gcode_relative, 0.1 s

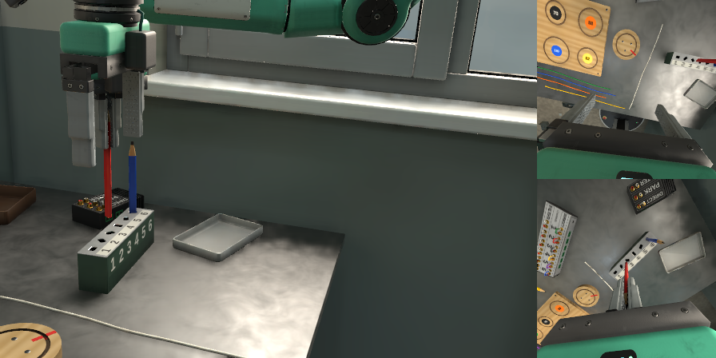R 703 -174 213, 0 0 -100, -59 -81 0, 6. L 593 55 283, 0 0 -100, 0 -100 0, 110. Camera 331 630 457, 15 -94 -32, -98 -18 6

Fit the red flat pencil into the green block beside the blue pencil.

T1 G91 G1 X0.2 Y-4.3 Z-0.3 A0.2 B-0.1 C4.3 S0.0
